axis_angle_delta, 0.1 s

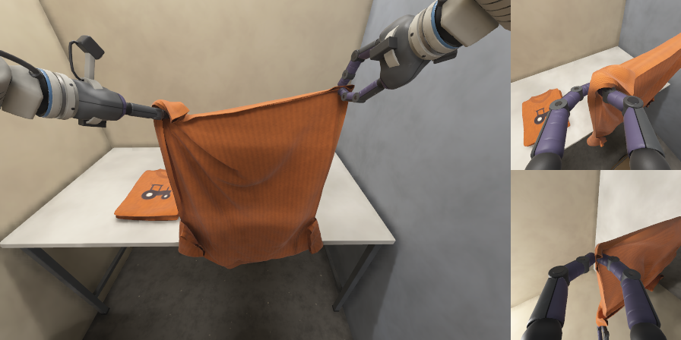R 509 -205 1371, 80 20 -56, -57 0 -82, 0, tips 0 -7 147, 0 8 148. L 508 175 1322, 78 -45 -43, -50 -87 0, 0, tips 0 7 147, 0 -10 148. Base. Head -3 35. Camera 105 -4 1460, 81 -4 -58, -5 -100 0

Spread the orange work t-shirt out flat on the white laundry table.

right position: 0.0 0.0 -2.0; thumb: 0.0 3.6 -2.6; index: 0.0 -4.9 -4.2
left position: 0.0 0.1 -2.1; thumb: 0.0 -3.6 -2.6; index: 0.0 5.0 -4.2
base: 0.0 0.0 0.0
head: -0.1 -0.1
